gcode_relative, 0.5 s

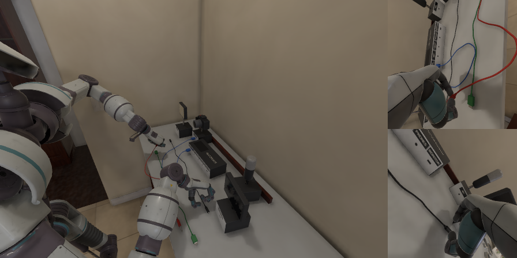R 602 -107 37, 10 -42 -90, 100 5 9, 16, tips 24 33 134, 26 84 135, 8 54 93. L 469 423 82, 10 57 -82, -83 50 25, 0, tips 23 -43 133, 27 -71 135, 9 -56 78. Base. Camera 362 -608 805, 30 81 -51, 94 -35 -1

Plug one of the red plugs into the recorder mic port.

T2 G91 G1 X69.3 Y-97.8 Z10.9 A-4.7 B2.3 C-26.0 S0.6
T2 M100 (thumb) -0.4 -1.9 -0.8
T2 M100 (index) -0.2 1.3 -0.7
